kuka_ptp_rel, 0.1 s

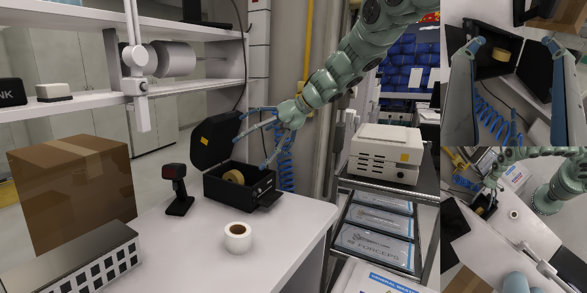R joints 15 17 -8 19 -99 -12 116, 738 101 1075, 59 46 -67, 79 -13 60, 182, tips 0 -101 191, 96 -31 191, 59 81 191, -59 81 191, -96 -31 191. Torso joints 228. Camera -64 380 1331, 94 -17 -31, -19 -98 -3

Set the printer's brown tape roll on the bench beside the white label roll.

PTP_REL {A1 -0.28, A2 0.42, A3 -0.42, A4 -0.33, A5 -0.07, A6 0.34, A7 0.71}
GRIP(180.0)
SET_thumb({thumb_x 0.0, thumb_y 8.9, thumb_z -0.1})
SET_index({index_x -5.9, index_y 2.1, index_z -0.1})
SET_middle({middle_x -3.3, middle_y -5.2, middle_z 0.1})
SET_ring({ring_x 3.3, ring_y -5.2, ring_z 0.1})
SET_little({little_x 5.9, little_y 2.1, little_z -0.1})
